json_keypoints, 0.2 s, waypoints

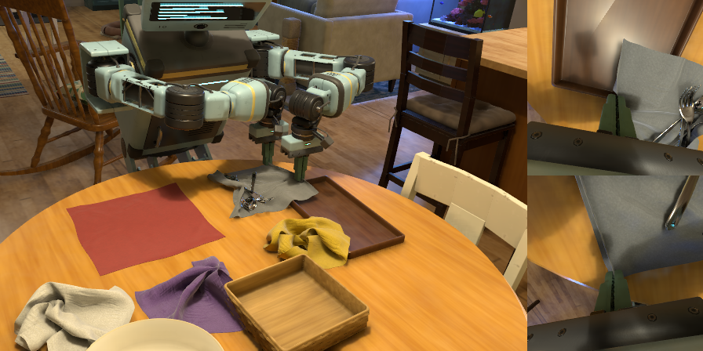R 325 151 18, 2 0 -100, -1 -100 0, 2. L 490 157 44, 0 0 -100, -1 -100 0, 2. Base. Camera 1532 -611 717, -75 47 -47, 51 86 5
{"right": {"points": [323.5, 151.1, 138.1, 325.5, 162.3, 18.2, 325.4, 140.6, 18.1]}, "left": {"points": [490.0, 156.9, 164.5, 489.4, 146.1, 44.5, 489.6, 168.1, 44.5]}, "base": [0.0, 0.0, 0.000]}

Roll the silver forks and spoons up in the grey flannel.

{"right": {"points": [321.8, 150.1, 136.4, 322.4, 161.7, 16.4, 322.3, 138.8, 16.3]}, "left": {"points": [491.6, 156.5, 165.6, 492.1, 145.1, 45.6, 492.3, 168.1, 45.6]}, "base": [0.0, 0.2, 0.000]}
